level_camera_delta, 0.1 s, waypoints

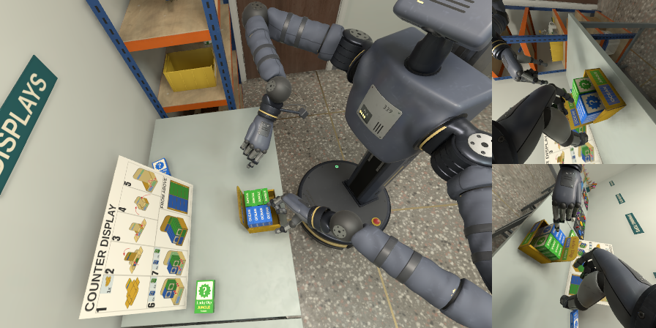R -54 650 402, -50 87 -2, -11 -9 -99, 44, tips 15 7 124, 15 87 125, 6 44 74, -10 40 66, -21 39 59. L 11 711 213, -76 62 -18, 24 1 -97, 48, tips 15 -4 124, 15 -90 126, 6 -43 74, -10 -40 66, -22 -40 59. Base. Camera 829, -9 87 49, 99 11 0

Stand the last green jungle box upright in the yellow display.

R495498502500501499499t499501500i500500500m500500499r500501500l500500500 L492497484501490496501t500500500i500500500m500500500r500499500l501501501 B500500500
